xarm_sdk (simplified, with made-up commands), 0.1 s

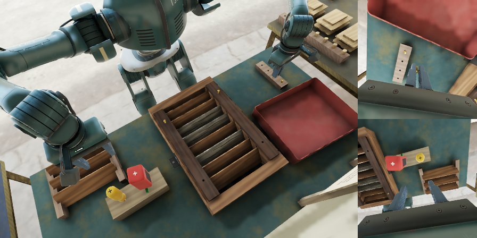R 445 -354 276, 0 0 -100, -1 -100 0, 56. L 403 332 97, 0 0 -100, 9 -100 0, 8. Base. Camera 708 -236 743, -46 19 -87, 51 86 -8
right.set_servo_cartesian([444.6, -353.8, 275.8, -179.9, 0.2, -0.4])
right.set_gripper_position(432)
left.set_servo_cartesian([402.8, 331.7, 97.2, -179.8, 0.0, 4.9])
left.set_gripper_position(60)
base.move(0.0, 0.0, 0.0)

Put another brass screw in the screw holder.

right.set_servo_cartesian([444.6, -354.0, 275.7, -179.9, 0.2, -0.4])
left.set_servo_cartesian([388.1, 359.9, 76.2, -179.7, 0.1, 4.9])
left.set_gripper_position(0)
base.move(0.0, -0.1, 0.0)
